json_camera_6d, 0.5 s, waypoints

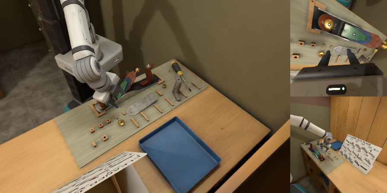R -109 10 785, 32 42 85, 41 -87 28, 54. Camera 1510, 1 -66 -75
{"arm": {"position": [-0.109, 0.010, 0.785], "rotation": [-0.857, -0.259, 0.446, 0.407, -0.871, 0.276], "gripper": 0.054}}

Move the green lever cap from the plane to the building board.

{"arm": {"position": [-0.115, -0.023, 0.814], "rotation": [-0.099, -0.927, 0.362, 0.887, -0.247, -0.390], "gripper": 0.054}}
